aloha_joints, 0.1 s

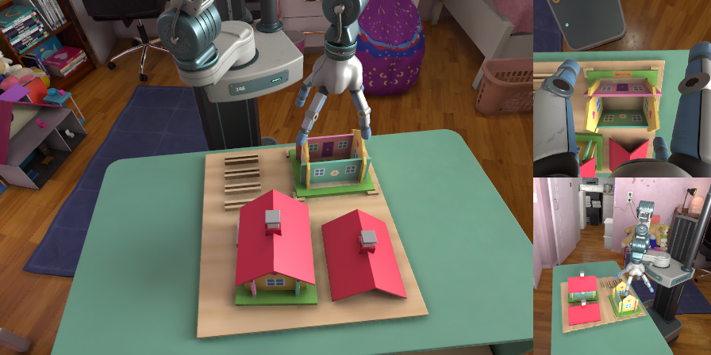R joints 45 -89 15 110 1 55 16, 434 132 161, 0 -1 -100, 88 47 0, 160, tips 0 -92 158, 119 0 143, 0 92 158, -119 0 143. Torso joints 563. Camera 970 -201 683, -61 19 -77, 35 94 -5
[0.779, -1.558, 0.263, 1.923, 0.015, 0.959, 0.272, 1.00, 0.000, -0.092, 0.158, 0.119, 0.000, 0.143, 0.000, 0.092, 0.158, -0.119, 0.000, 0.143, 0.563]

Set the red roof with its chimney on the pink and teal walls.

[0.778, -1.556, 0.263, 1.920, 0.015, 0.962, 0.268, 1.00, 0.000, -0.091, 0.158, 0.123, 0.000, 0.139, 0.000, 0.090, 0.158, -0.124, 0.000, 0.138, 0.563]
